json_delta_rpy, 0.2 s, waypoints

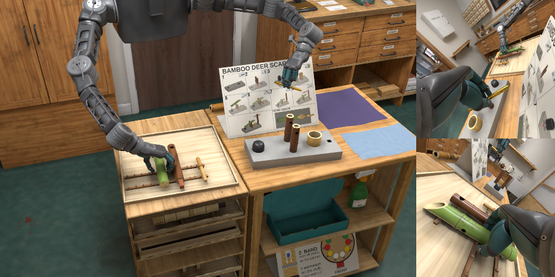R 651 -173 766, 2 12 -99, 14 98 12, 43, tips 15 18 124, 21 76 125, 4 77 125, -12 77 121. L 569 405 960, 11 -16 -98, -54 82 -19, 5, tips 14 -37 124, 24 -56 126, 6 -57 126, -10 -42 56. Base. Camera 1867 -436 1786, -76 29 -58, 36 93 -2

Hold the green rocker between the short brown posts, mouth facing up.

{"right": {"position": {"x": 0.1, "y": 0.3, "z": 0.2}, "grip": 0.35, "thumb": {"thumb_x": 0.0, "thumb_y": 4.9, "thumb_z": 0.0}, "index": {"index_x": 0.0, "index_y": -4.9, "index_z": 0.0}, "middle": {"middle_x": 0.0, "middle_y": -4.9, "middle_z": 0.0}, "ring": {"ring_x": 0.0, "ring_y": -4.8, "ring_z": 0.0}}, "left": {"position": {"x": 0.0, "y": 0.3, "z": 0.5}, "grip": 0.00, "thumb": {"thumb_x": 2.1, "thumb_y": -15.1, "thumb_z": -5.1}, "index": {"index_x": -1.2, "index_y": 7.4, "index_z": -2.9}, "middle": {"middle_x": -0.6, "middle_y": 6.7, "middle_z": -3.0}, "ring": {"ring_x": 0.0, "ring_y": 0.4, "ring_z": 0.7}}}
